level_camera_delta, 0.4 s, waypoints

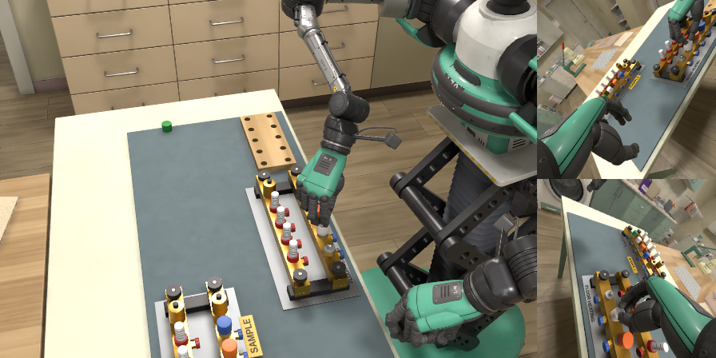R 107 836 868, 0 100 0, -53 0 -85, 4, tips 15 37 125, 24 56 125, 6 56 126, -9 40 66, -21 39 60. L 231 776 550, 0 100 1, 98 0 -20, 42, tips 15 -18 124, 24 -75 126, 6 -75 125, -9 -40 66, -21 -39 60. Base. Camera 945, 0 65 76, 100 0 0

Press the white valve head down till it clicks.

R500503500500500500499t500500500i500500500m500500500r500500500l501501499 L500500500500500500499t500500500i499501500m500500500r500500500l500500500 B500500500
